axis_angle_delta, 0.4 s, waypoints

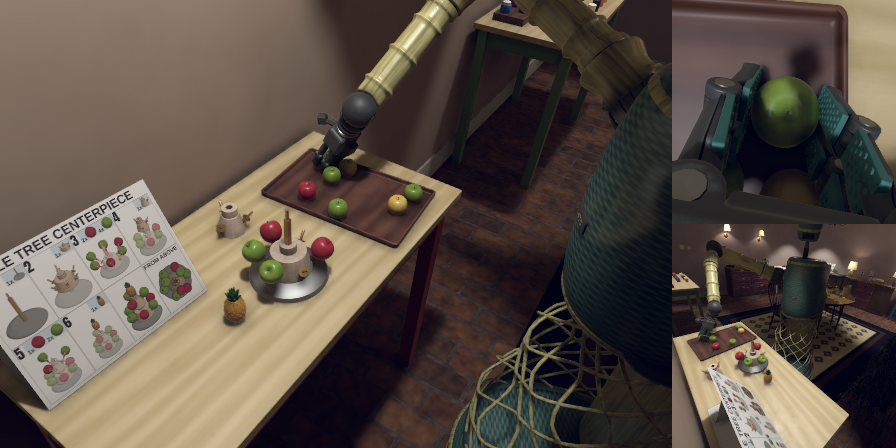R 761 -417 34, 39 -26 -88, -55 -83 0, 45. Camera 514 808 866, 13 -75 -65, -98 -20 3

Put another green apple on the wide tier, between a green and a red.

position: 0.0 0.0 0.4; gripper: 3.6
